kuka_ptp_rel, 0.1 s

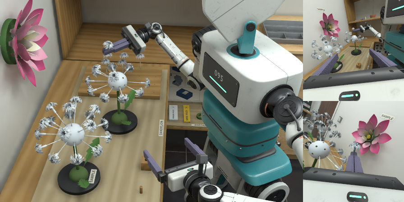R joints -16 22 77 106 -77 80 -82, 341 -562 1066, 97 21 -8, 22 -88 43, 1. L joints 50 72 -66 119 156 -45 90, 360 79 1064, -1 -98 -17, -100 1 0, 128. Torso joints 391. Base. Camera 781 881 1924, -33 -73 -60, -91 41 1

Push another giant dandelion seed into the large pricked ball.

R: PTP_REL {A1 -1.56, A2 0.57, A3 0.73, A4 3.32, A5 2.19, A6 3.20, A7 -1.12}
R: GRIP(0.1)
